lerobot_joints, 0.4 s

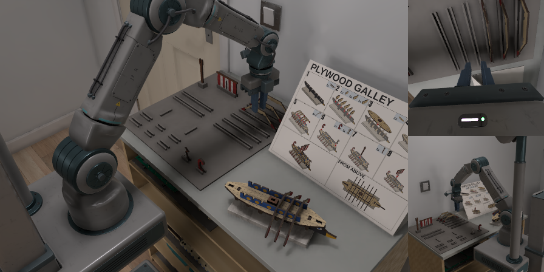R joints -2 37 -9 90 7 54 92, 618 -41 109, 0 0 -100, 98 -20 0, 20. Torso joints 528. Base. Camera -158 -674 840, 50 58 -65, 73 -68 -5
{"j1.pos": -2.2, "j2.pos": 37.0, "j3.pos": -9.3, "j4.pos": 89.9, "j5.pos": 7.1, "j6.pos": 53.9, "j7.pos": 91.8, "grip.pos": 18, "t1.pos": 528.1, "forward.pos": 0.0, "left.pos": 0.0, "turn_left.pos": 0.0}

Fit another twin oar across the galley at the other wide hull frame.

{"j1.pos": -3.0, "j2.pos": 44.4, "j3.pos": -5.6, "j4.pos": 80.5, "j5.pos": 4.7, "j6.pos": 55.4, "j7.pos": 89.1, "grip.pos": 18, "t1.pos": 529.3, "forward.pos": 0.1, "left.pos": 0.0, "turn_left.pos": 0.0}
